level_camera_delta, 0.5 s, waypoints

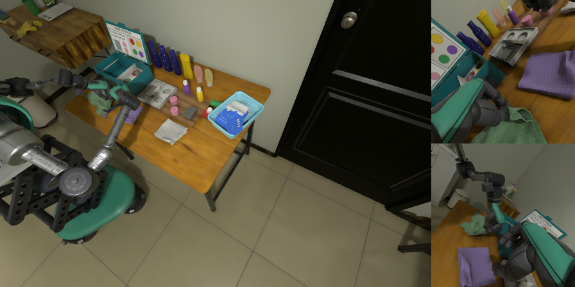R -497 676 654, -28 91 32, -60 -43 68, 40, tips 15 20 124, 21 74 125, 4 75 125, -12 75 122, -27 77 109. L -642 771 776, -1 100 0, -81 -1 -59, 0, tips 14 -39 125, 21 -52 126, 8 -51 126, -13 -47 122, -28 -49 109. Base. Camera 1528, -6 86 51, 100 7 0

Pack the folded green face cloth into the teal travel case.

R500500500500500500499t500500500i500500500m500499500r500500500l500500500 L512517497501476500500t505461479i497523489m497511494r500499500l500499500 B500500500
